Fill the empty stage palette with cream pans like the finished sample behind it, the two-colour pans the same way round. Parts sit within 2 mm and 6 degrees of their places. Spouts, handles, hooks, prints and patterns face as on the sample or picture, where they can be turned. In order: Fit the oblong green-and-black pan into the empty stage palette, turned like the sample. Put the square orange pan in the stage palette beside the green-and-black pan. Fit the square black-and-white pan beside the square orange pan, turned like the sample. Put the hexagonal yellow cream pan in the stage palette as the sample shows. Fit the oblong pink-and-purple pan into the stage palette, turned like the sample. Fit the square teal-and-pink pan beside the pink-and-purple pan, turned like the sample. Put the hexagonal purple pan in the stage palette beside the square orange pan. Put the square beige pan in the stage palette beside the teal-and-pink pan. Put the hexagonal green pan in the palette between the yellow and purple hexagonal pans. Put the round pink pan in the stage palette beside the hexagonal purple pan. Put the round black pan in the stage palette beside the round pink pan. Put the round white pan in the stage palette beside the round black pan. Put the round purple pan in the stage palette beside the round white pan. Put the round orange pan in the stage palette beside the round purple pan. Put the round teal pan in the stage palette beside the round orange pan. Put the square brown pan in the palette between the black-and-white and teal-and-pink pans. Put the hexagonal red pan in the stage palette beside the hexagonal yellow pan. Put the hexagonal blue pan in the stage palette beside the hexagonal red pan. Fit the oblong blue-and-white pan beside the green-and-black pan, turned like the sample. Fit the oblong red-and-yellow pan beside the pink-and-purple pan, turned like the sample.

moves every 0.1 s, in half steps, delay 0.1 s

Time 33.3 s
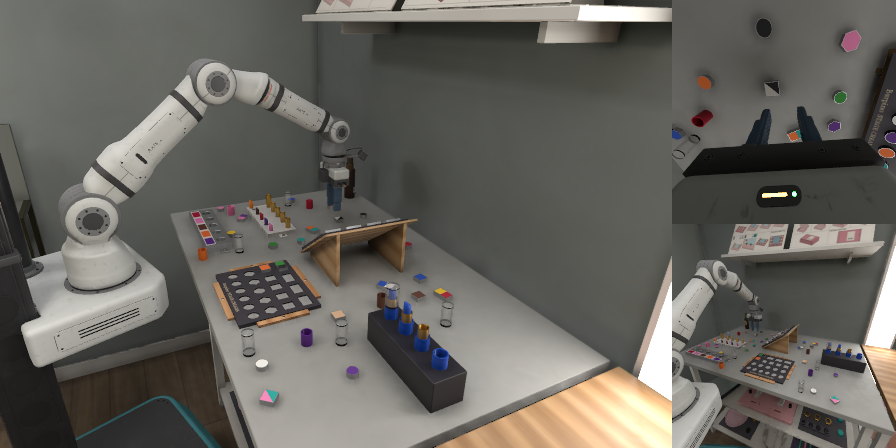C523 R504628577500600500540500408037e431534531

R517532526
R507526511
R504516503
R500508500
hold
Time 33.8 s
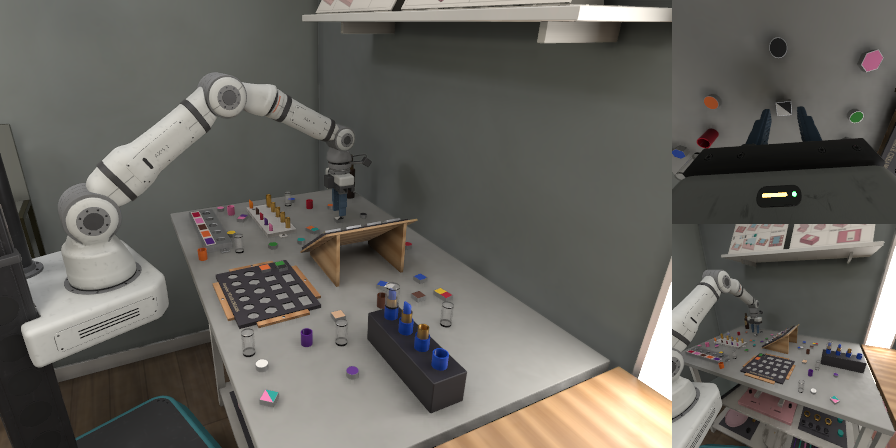C523 R507634581501600500540500408037e434539534

hold
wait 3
R500510500
R500520500
R500524500
R500520500500500500483
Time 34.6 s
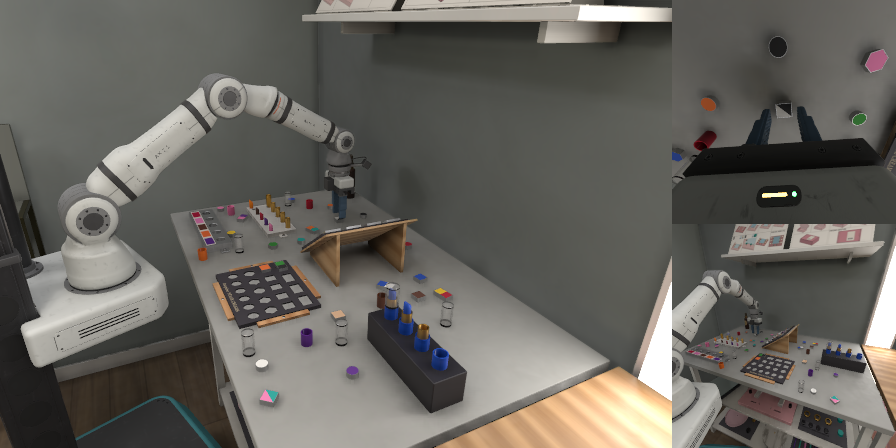C523 R507637581501600500540500408037e435541535

R498514500
R498508500
hold
R500500498
hold
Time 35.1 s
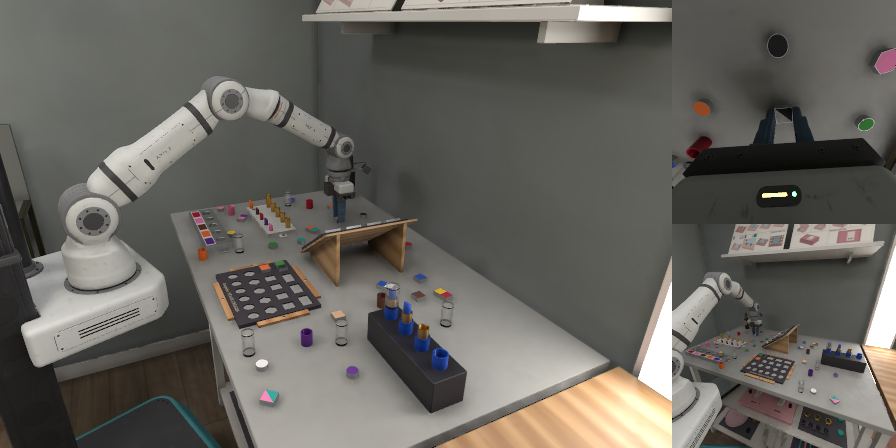C523 R506640581501600500540500408023e435541535

hold
hold
R498488498
R497476494500498500500
R492462483500490500500
R486456470500484500500
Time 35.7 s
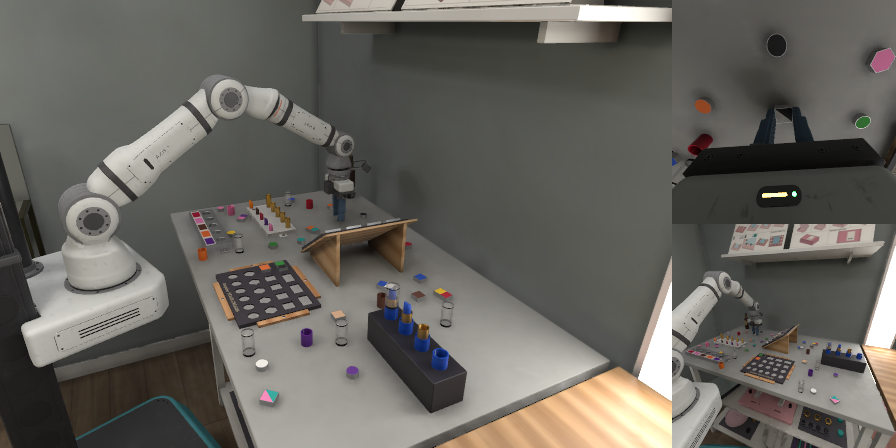C523 R506637580501600500541500409023e434538534

R476452450500476500500
R468450435500468500500
R462454420500460500500
R458460408500454502500
R455470403500450502500
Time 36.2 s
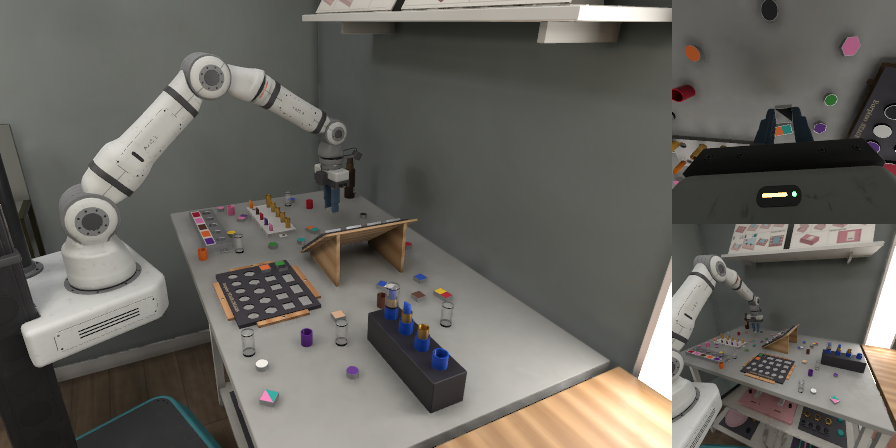C523 R499625564501600501565500424023e424522522

R455476401498450500500
R453484401498450500500
R453488401498450502500
R455494401500450502500
R455498403500450500500
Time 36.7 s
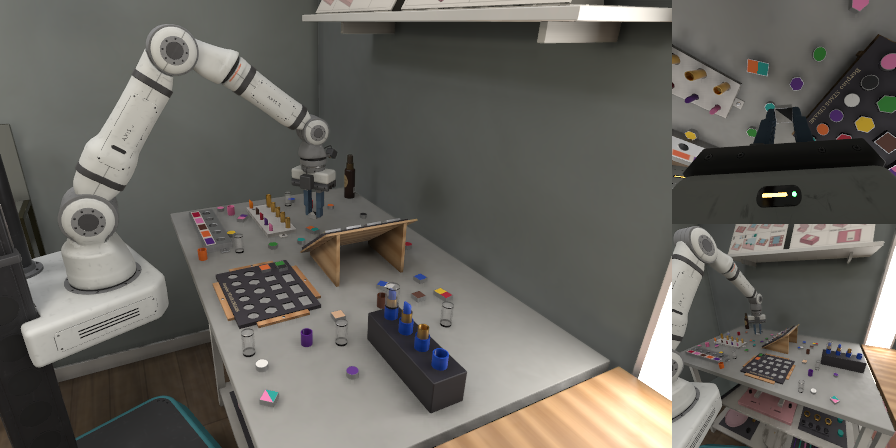C523 R486620538501600500592500461023e412510507

R455504403500450500500
R453508401498450500500
R455514401498450500500
R455516403498450500500
R456522407500452502500
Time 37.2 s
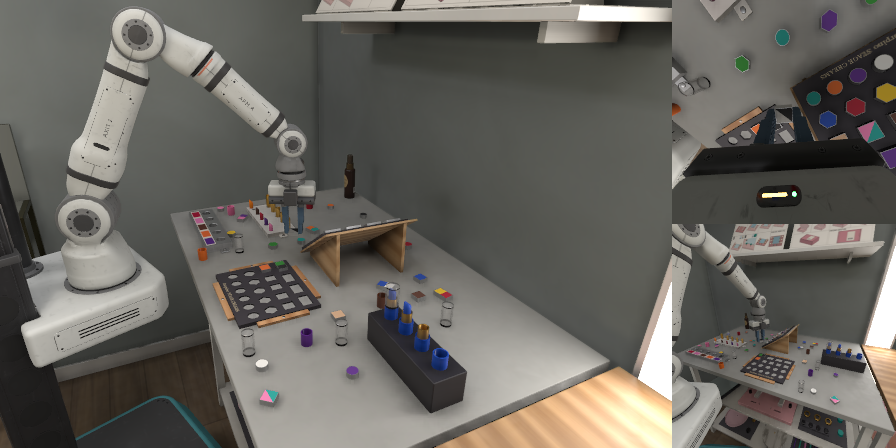C523 R474622512501600500600499505023e403504496

R459528414500454502500
R465534427498462500500
R473538442498470500500
R483540461498480500500
R489538476500488500500
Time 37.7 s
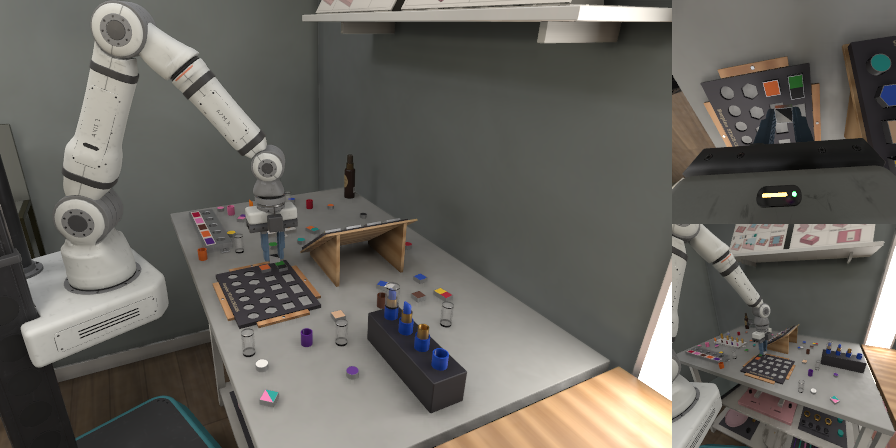C523 R465631492500600500592500539023e403504490

R495526489500494500500
R498516498
R500508500
hold
R500500500
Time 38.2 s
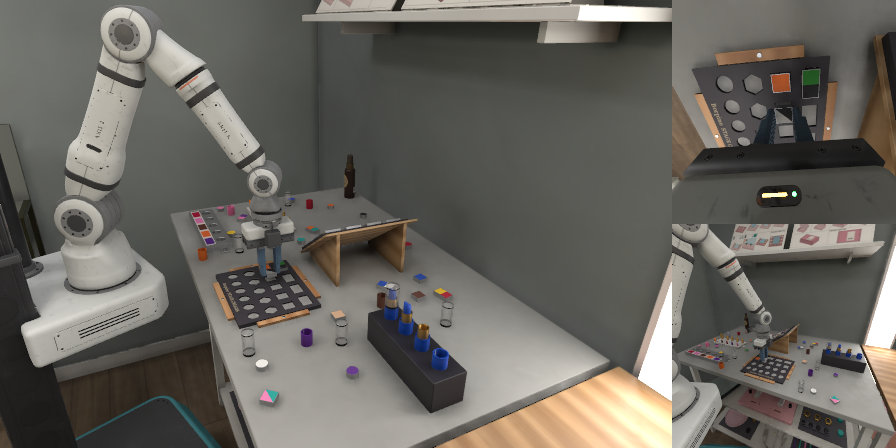C523 R464636490500600500591500542023e406505490

hold
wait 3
R500504500
R500506500
R500510500
R500510500
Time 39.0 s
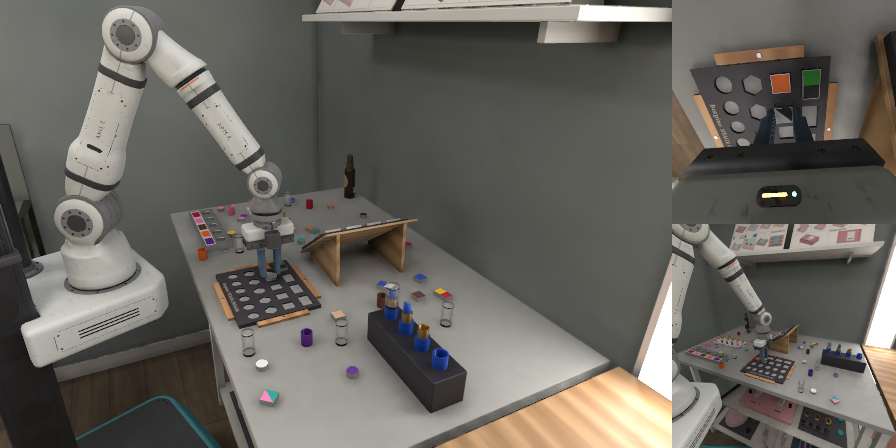C523 R464637490501600500591500542023e406505490

R500510500
R500506498
R500504500
R500502500
hold
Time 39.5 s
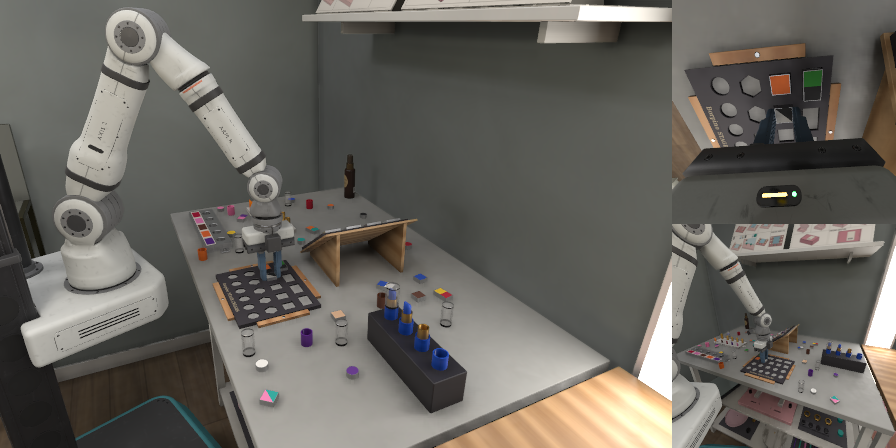C523 R464639490501600500591500542023e408506490

hold
R500500500
hold
hold
hold
R500500500500500500510
R500500500500500500506
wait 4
R498486502500498500500
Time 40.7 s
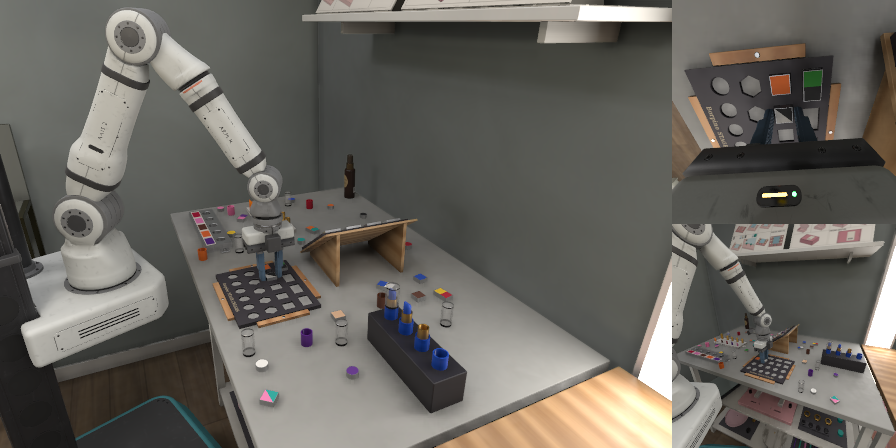C523 R464639490501600500591500542029e408506490

R495470505500496500507
R490460517500488500500
R482458532500476500500
R471460551500464500500
R463462564500454500500
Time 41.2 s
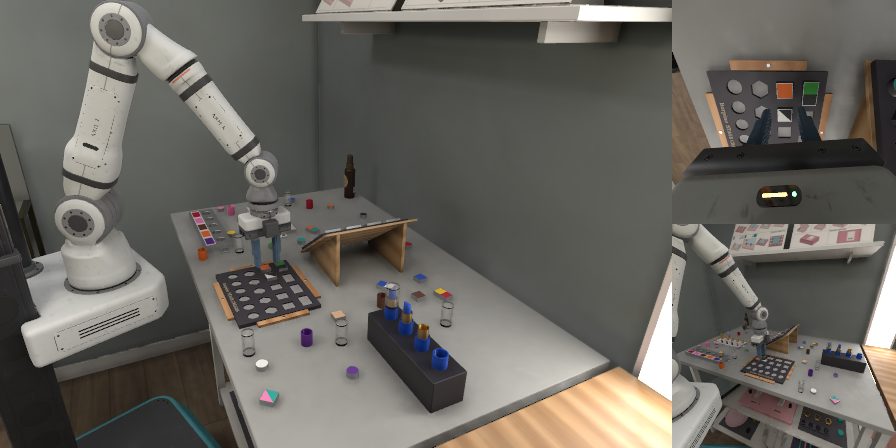C523 R460629497501600500583499556036e398502492

R458470571500448500500
R458476575500446500500
R456480575502446502500
R458484575502446502500
R458492575502446500500
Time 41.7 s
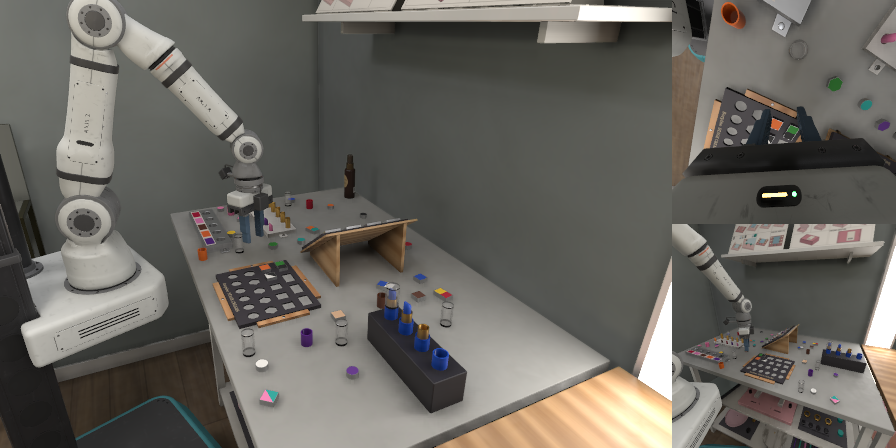C523 R449623516501600500547500588036e386499496

R456496575500446500500
R456500575500448500500
R458504575502446502500
R458508575502446502500
R458512575502446500500
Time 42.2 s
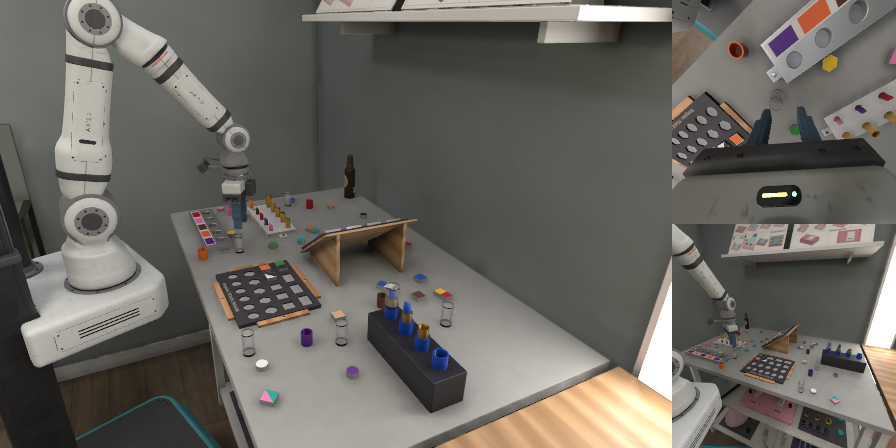C523 R438623536501600500499500600036e383499501

R458518573502448500500
R462524570502450500500
R470528559500460500500
R476532543500470500500
R487530524502482502500
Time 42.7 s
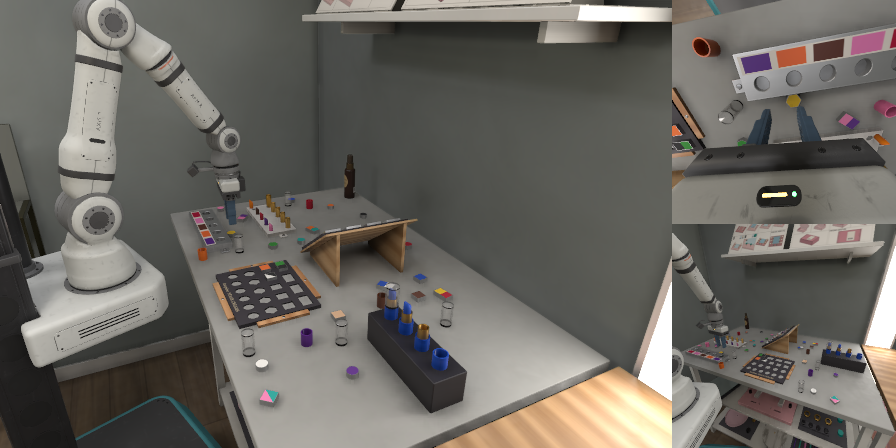C523 R429630552501600500460501592036e385501509

R494528511502492502500
R499522504
R500514502
R500506500
hold
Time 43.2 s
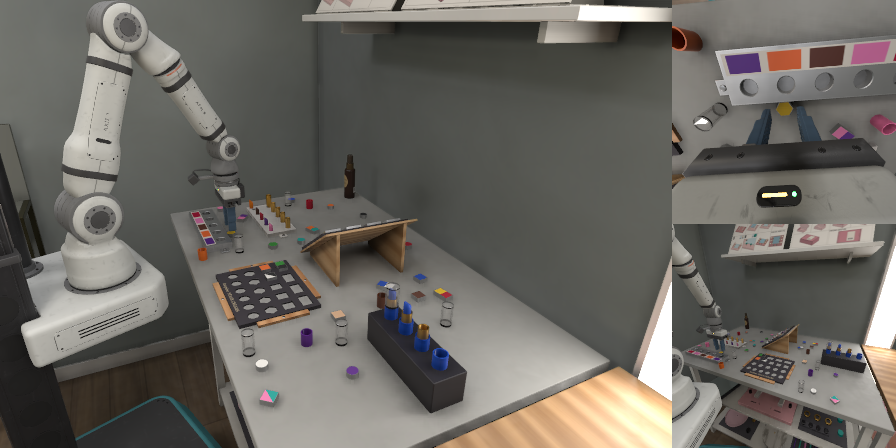C523 R428635554500600500457500590036e388502513

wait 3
R500510500
R500518500
R500522500
R498520498500498500487
R498516498
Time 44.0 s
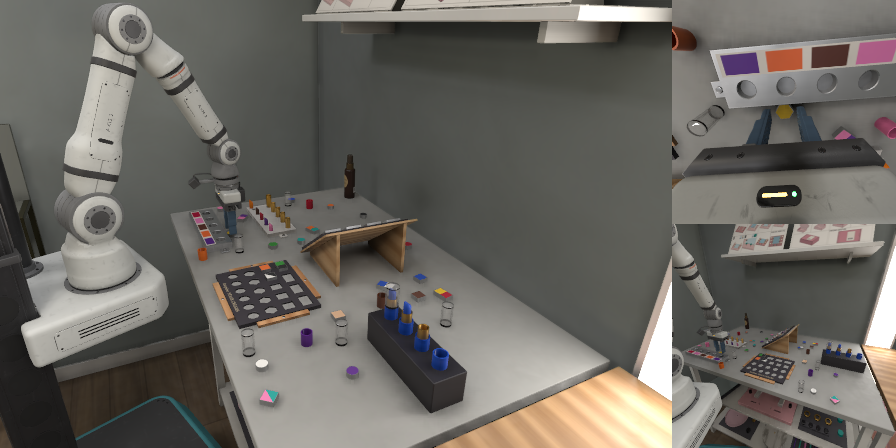C523 R428638554500600500457500590036e390503515

R500508500
hold
hold
hold
R500488500
R500472498
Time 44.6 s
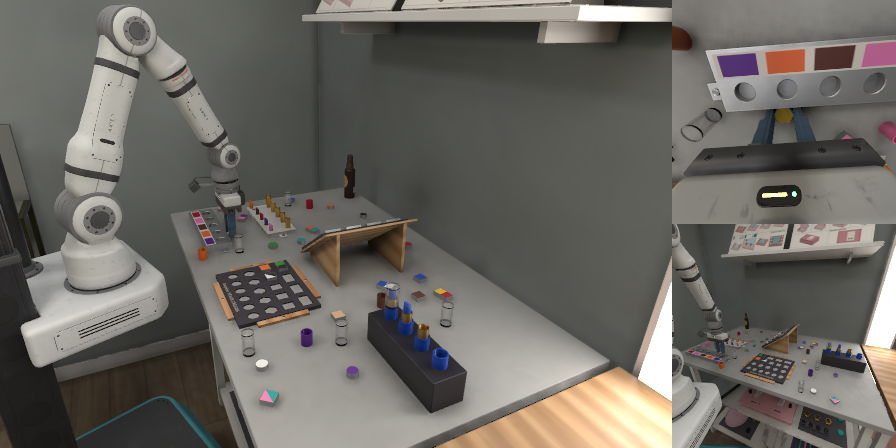C523 R428639554500600500456500590027e391504516

R503456492500504498500
R509448481500508500500
R515444464500516500500
R524444445500522500500
R530452425500528500500
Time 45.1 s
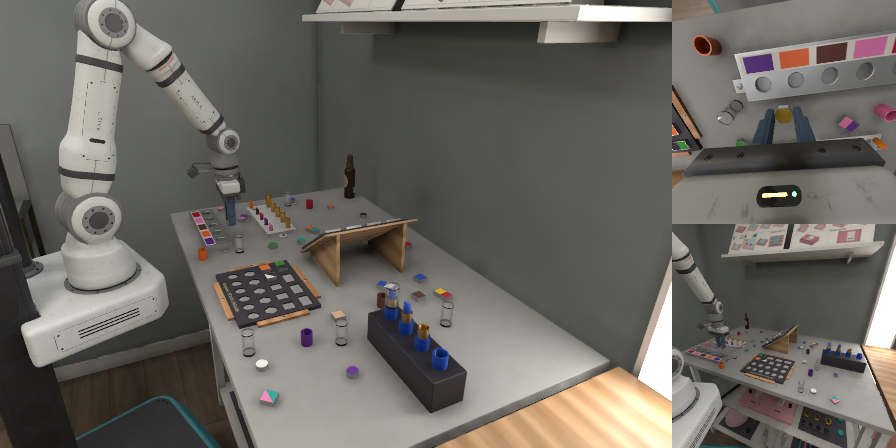C523 R431626546501600501466499594027e383499504

R536464414498534500500
R539474406498538500500
R539482404498538500500
R539490404498538500500
R539496404498538500500
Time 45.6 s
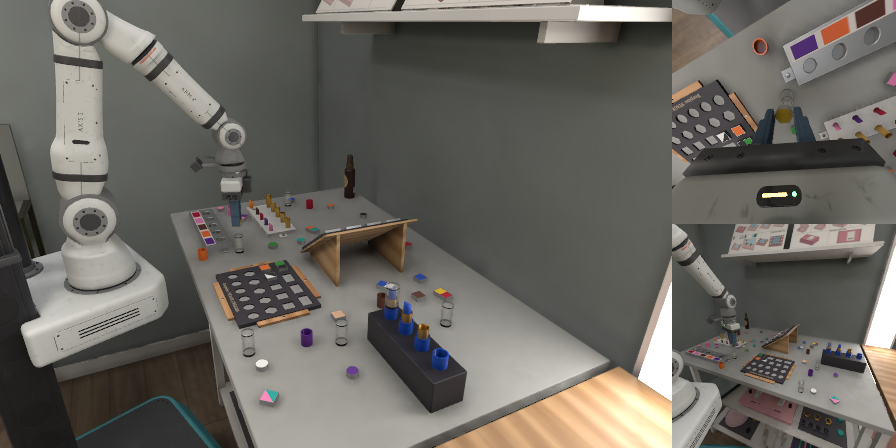C523 R441619522500600501498499600027e378497495

R539502404498538500500
R539508404498536500500
R541514405498536500500
R541520405498538500500
R541526405498538500500
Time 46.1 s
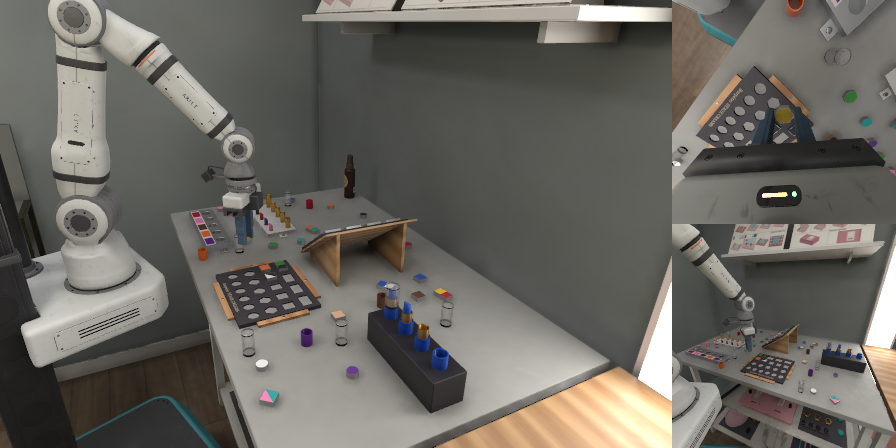C523 R451621497500600501532499595027e384498491

R539532408498536500500
R535538420498532500500
R527542433498526498500
R520544454498518498500
R512542471498512500500
